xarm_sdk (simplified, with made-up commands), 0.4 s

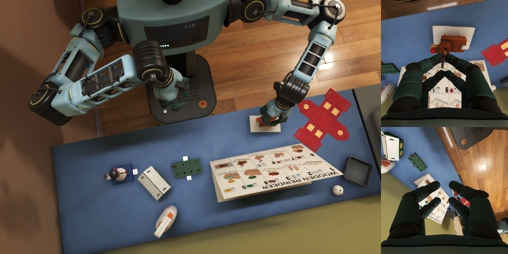R 328 -37 1117, 12 23 -97, -87 50 1, 15, tips 18 -15 131, 19 16 131, -19 16 131, -19 -15 131. L 408 294 887, 18 -8 -98, 15 99 -5, 1, tips 18 8 132, 19 -9 131, -19 -5 131, -19 8 131. Base. Camera 557 -49 1869, -18 4 -98, 19 98 0
right.set_servo_cartesian([327.6, -36.9, 1116.7, 179.3, 14.8, -120.3])
right.set_gripper_position(115)
right.move_thumb(18.4, -15.4, 130.9)
right.move_index(18.6, 15.8, 130.7)
right.move_middle(-18.6, 15.5, 131.2)
right.move_ring(-18.6, -15.4, 131.0)
left.set_servo_cartesian([408.3, 294.3, 886.6, -177.0, 10.9, 171.8])
left.set_gripper_position(4)
left.move_thumb(18.4, 7.5, 131.5)
left.move_index(18.6, -9.3, 131.3)
left.move_middle(-18.6, -5.1, 130.8)
left.move_ring(-18.6, 7.5, 130.5)
base.move(0.0, 0.0, 0.0)

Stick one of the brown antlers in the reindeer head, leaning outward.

right.set_servo_cartesian([327.5, -36.8, 1116.8, 179.3, 14.8, -120.3])
right.move_thumb(18.3, -15.1, 130.9)
right.move_index(18.6, 15.4, 130.9)
right.move_middle(-18.6, 14.9, 130.7)
right.move_ring(-18.6, -15.0, 131.0)
left.set_servo_cartesian([408.6, 296.4, 875.9, -174.2, 10.8, 172.3])
left.set_gripper_position(0)
left.move_thumb(18.4, 3.4, 130.2)
left.move_index(21.6, -1.2, 128.3)
left.move_middle(-18.6, -0.4, 128.6)
left.move_ring(-18.6, 3.0, 128.5)
